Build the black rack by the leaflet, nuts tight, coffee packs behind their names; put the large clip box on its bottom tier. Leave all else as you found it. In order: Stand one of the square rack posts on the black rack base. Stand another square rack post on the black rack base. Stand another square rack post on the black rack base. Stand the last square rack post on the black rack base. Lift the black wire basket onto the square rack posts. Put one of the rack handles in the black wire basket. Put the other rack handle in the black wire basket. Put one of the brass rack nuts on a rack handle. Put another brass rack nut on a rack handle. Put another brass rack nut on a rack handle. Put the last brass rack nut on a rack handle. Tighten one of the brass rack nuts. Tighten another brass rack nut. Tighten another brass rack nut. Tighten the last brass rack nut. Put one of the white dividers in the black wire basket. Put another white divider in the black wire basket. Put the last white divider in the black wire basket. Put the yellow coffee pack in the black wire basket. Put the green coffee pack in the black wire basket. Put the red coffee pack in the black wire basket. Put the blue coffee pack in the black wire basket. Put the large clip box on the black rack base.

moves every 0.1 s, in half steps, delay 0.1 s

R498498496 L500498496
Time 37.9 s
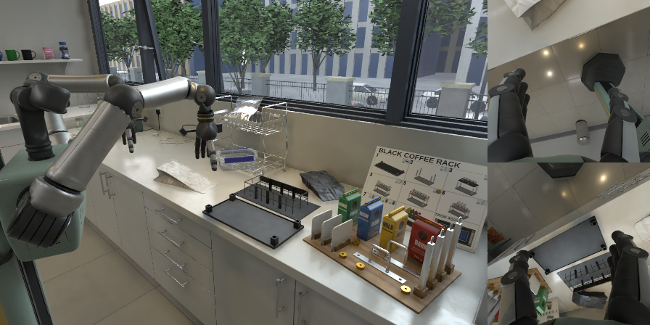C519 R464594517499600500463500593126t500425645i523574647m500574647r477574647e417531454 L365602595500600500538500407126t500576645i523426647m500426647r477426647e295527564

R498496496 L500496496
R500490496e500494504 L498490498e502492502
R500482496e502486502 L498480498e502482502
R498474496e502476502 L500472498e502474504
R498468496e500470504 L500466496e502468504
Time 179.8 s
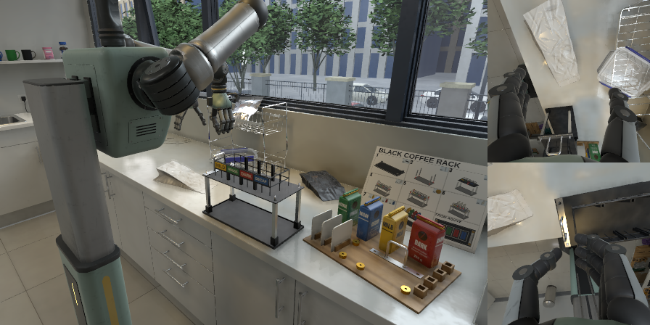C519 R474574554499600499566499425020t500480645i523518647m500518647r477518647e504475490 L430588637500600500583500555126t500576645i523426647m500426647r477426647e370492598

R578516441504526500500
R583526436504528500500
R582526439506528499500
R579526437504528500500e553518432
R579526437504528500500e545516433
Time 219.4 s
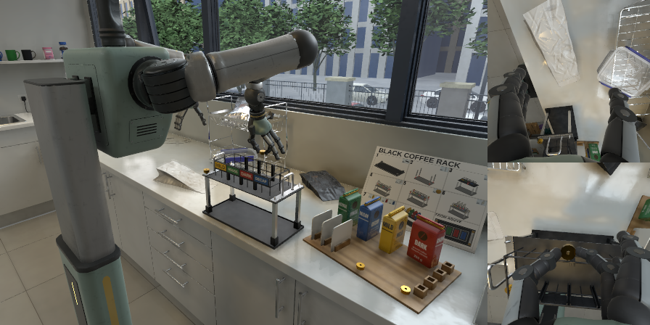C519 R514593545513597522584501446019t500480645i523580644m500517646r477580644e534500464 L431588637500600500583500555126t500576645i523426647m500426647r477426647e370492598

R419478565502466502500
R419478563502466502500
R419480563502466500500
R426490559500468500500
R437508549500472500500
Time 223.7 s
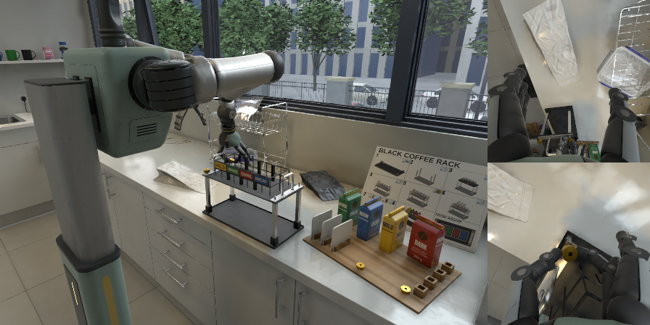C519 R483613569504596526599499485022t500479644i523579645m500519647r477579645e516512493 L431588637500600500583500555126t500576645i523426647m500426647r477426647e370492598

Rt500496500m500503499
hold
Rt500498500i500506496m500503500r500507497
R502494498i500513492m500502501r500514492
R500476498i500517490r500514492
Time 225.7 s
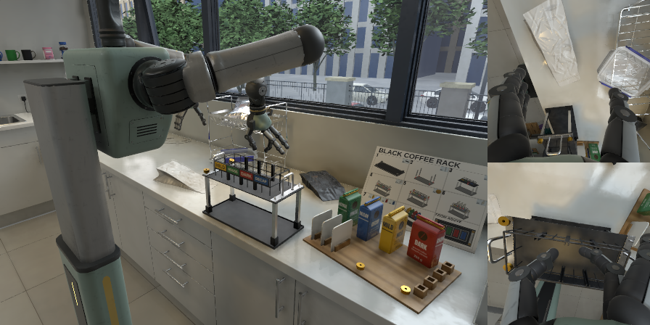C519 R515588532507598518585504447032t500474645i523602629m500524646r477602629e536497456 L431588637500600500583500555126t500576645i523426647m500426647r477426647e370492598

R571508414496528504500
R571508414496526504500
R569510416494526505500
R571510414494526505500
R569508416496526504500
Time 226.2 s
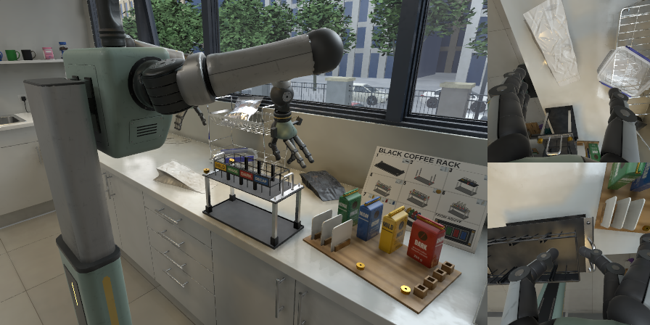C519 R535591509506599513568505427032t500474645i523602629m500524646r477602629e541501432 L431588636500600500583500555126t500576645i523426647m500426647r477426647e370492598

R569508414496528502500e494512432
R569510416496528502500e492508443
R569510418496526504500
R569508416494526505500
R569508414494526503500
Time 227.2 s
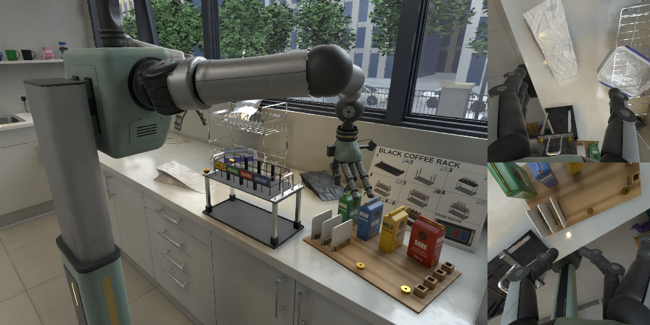C519 R574597463501600504524503403032t500474645i523602629m500524646r477602629e536510400 L431588636500600500583500555126t500576645i523426647m500426647r477426647e370492598

R549536438496526502500e503504506
R541548451498518502500
R530562460498510500500
R521576471
R512588483
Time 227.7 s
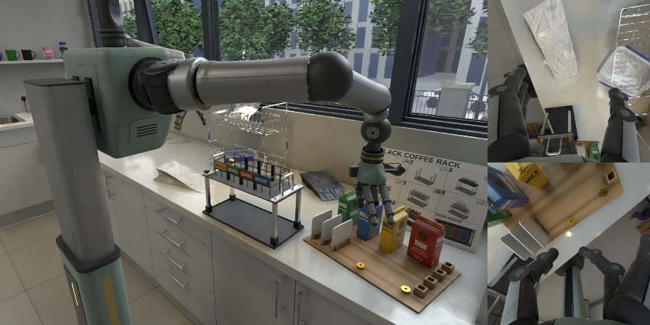C519 R586611449499600501507501400032t500474645i523602629m500524646r477602629e536513400 L431588636500600500583500555126t500576645i523426647m500426647r477426647e370492598

R503598492
R500604498
R498602500
R498596500
R496576500
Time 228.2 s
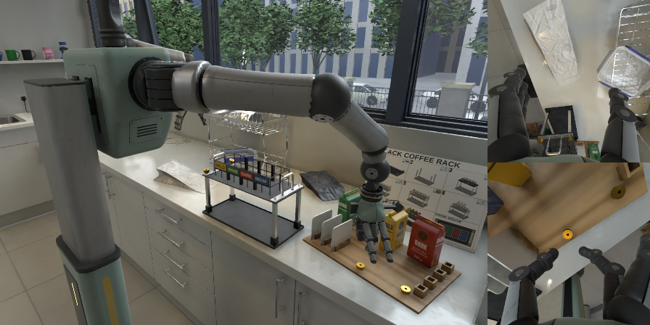C519 R587639447499600501507501400032t500474645i523602629m500524646r477602629e539523408 L431588636500600500583500555126t500576645i523426647m500426647r477426647e370492598

R496554498
R498524498
hold
hold
R496498500
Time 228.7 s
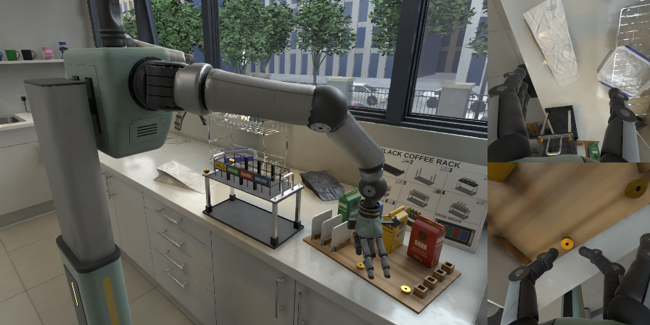C519 R587649447500600501507501400032t500474645i523602629m500524646r477602629e540529413 L431588636500600500583500555126t500576645i523426647m500426647r477426647e370492598

R498502500
R498518500
R498536500
R498540498500502500500
R498532500
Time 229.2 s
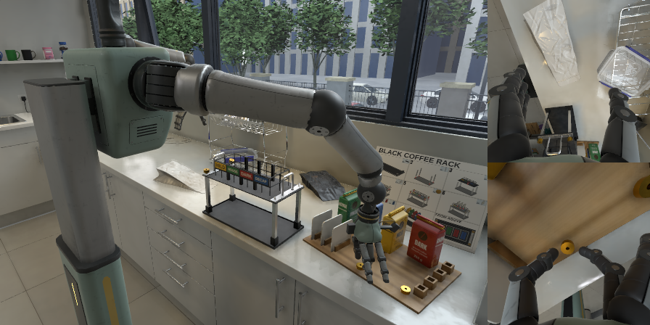C519 R587655448500600501507501400032t500474645i523602629m500524646r477602629e540532415 L431588636500600500583500555126t500576645i523426647m500426647r477426647e370492598

R498516500
hold
hold
Rt500502500m500499500
Rt500506500m500495500
hold
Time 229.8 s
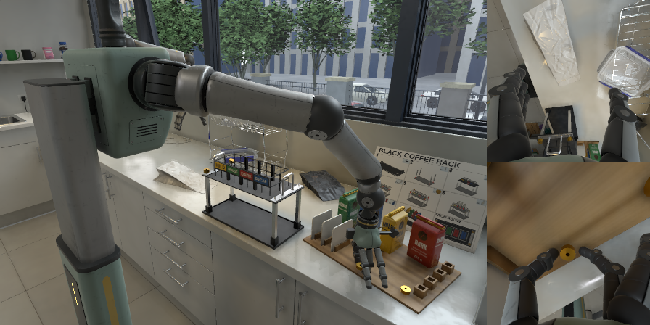C519 R587658448500600501506501400032t500474645i523602629m500524646r477602629e540535417 L431588636500600500583500555126t500576645i523426647m500426647r477426647e370492598

Rt500506500
Rt500506500m500495500
Rm500495500
Rt500505498i500499501m500493498r500499501
Rt500509496i500495504m500487495r500495504
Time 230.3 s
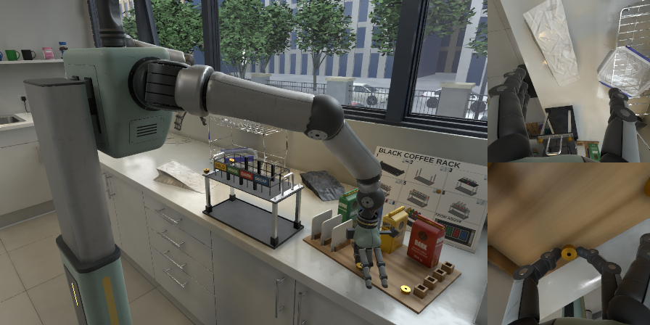C519 R587658448500600501506501400021t500480646i523602629m500519647r477602629e540535417 L431588636500600500583500555126t500576645i523426647m500426647r477426647e370492598

R498498498t500513494i500494505m500481491r500494505
R498486498i500494505m500482492r500494505
R498472500t500513495i500494505m500481492r500494505
R498468500i500494505r500494505
R498472500i500493505r500493505
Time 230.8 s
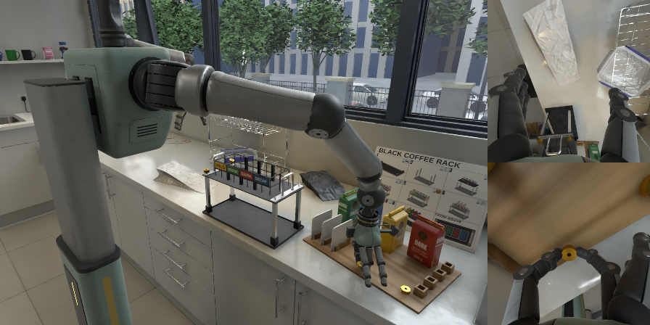C519 R587656448500600501506501400018t500482644i523596634m500517646r477596634e540533415 L431588636500600500583500555126t500576645i523426647m500426647r477426647e370492598

R498482500i500493504r500493504
Ri500493504r500493504
Ri500493504r500493504
R498498498i500493504r500493504
Ri500493504r500493504
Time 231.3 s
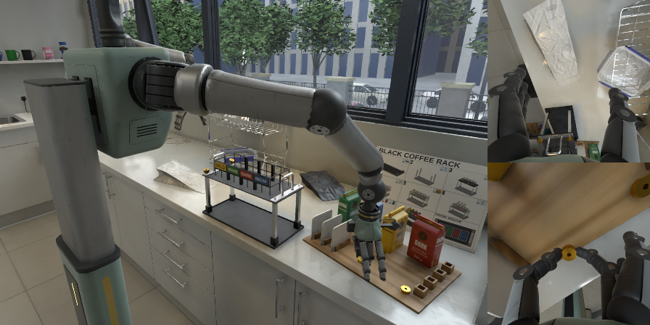C519 R587652448500600501506501400018t500482644i523587640m500517646r477587640e540531414 L431588636500600500583500555126t500576645i523426647m500426647r477426647e370492598

hold
R496496500
R494496501
hold
hold
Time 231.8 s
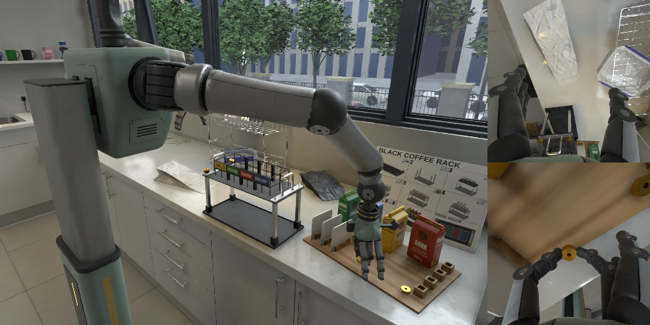C519 R587652448500600501506501400018t500482644i523579645m500517646r477579645e540531413 L431588636500600500583500555126t500576645i523426647m500426647r477426647e370492598

R496476500500492500500
R490456503500484500500
R471444513500476500500
R452442523500470500500
R438442535500466500500
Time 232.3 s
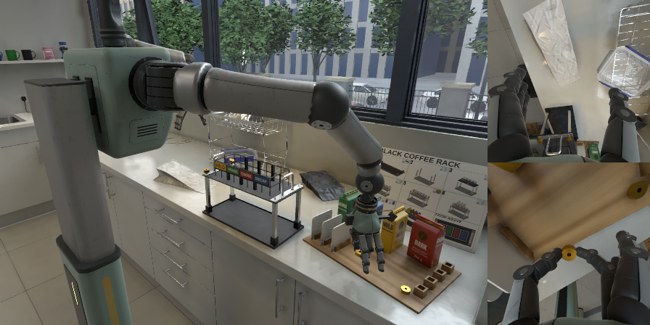C519 R584645449500600501517501401018t500482644i523579645m500517646r477579645e539526409 L431588636500600500583500555126t500576645i523426647m500426647r477426647e370492598

R426446540498466500500
R424450543498466500500
R424450543500466500500
R424450541500466500500e500476502 Le506504501
R424448541498466502500
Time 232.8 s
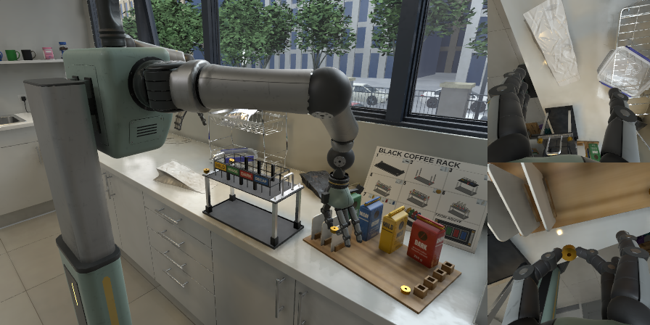C519 R565630460501600500548500412018t500482644i523579645m500517646r477579645e537520402 L431588636500600500583500555126t500576645i523426647m500426647r477426647e370492598

R424448541498466502500
R424450541498466500500
R424450543500466500500
R424450543500466502500
R426450542498466502500
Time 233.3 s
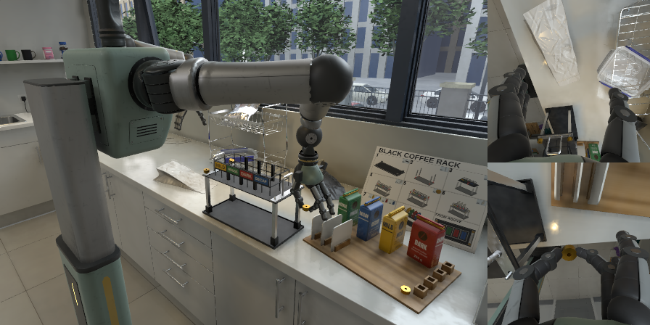C519 R545616471501600499574499432018t500482644i523579645m500517646r477579645e538514405 L431588636500600500583500555126t500576645i523426647m500426647r477426647e370493599

R424450541498466502500e510470551
R428452538500466500500
R434456536500468500500
R452480523500480502500
R477504511500490502500
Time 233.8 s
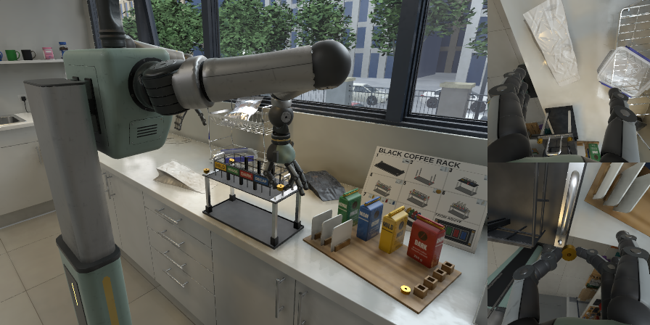C519 R525603482501600499591498459018t500482644i523579645m500517646r477579645e540507416 L431588637500600500583500555126t500576645i523426647m500426647r477426647e370493598

R492510501
hold
R500500498
hold
hold
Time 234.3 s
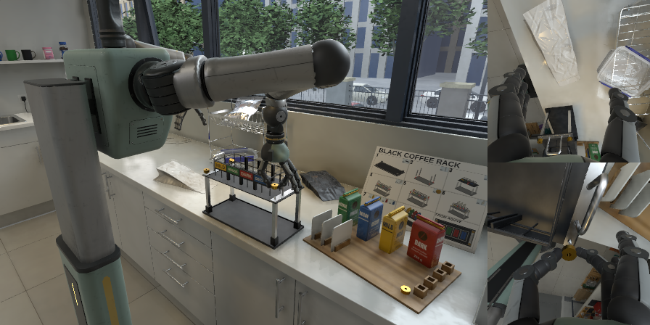C519 R522604484501600499593499463018t500482644i523579645m500517646r477579645e541507419 L431588636500600500583500555126t500576645i523426647m500426647r477426647e370493598

hold
hold
R502500498
hold
hold
R498498498
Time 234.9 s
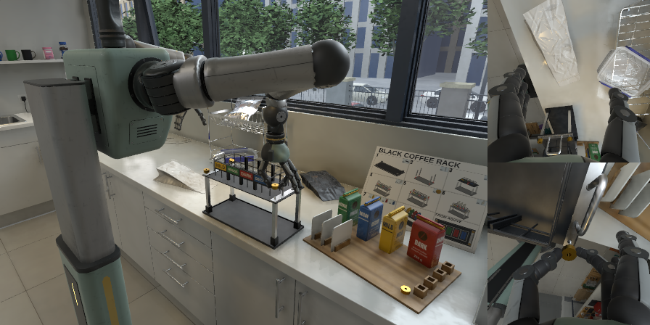C519 R523605484501600499593499463018t500482644i523579645m500517646r477579645e541507419 L431588637500600500583500555126t500576645i523426647m500426647r477426647e370493598

hold
R498504498
R500514496
R501520494
R499520494
R500514496
hold
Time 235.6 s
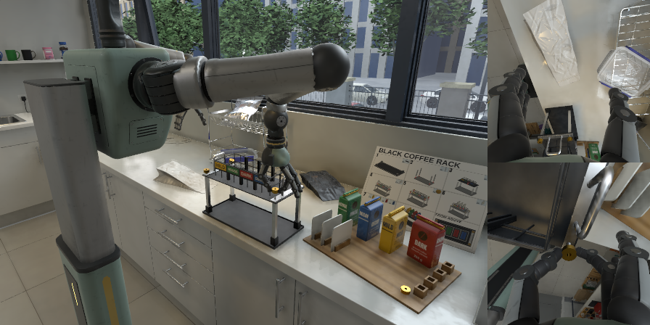C519 R523609483500600499593499463018t500482644i523579645m500517646r477579645e541509419 L431588637500600500583500555126t500576645i523426647m500426647r477426647e370493598

R498502498
R498504498
R498508498
R498508498
R500506498
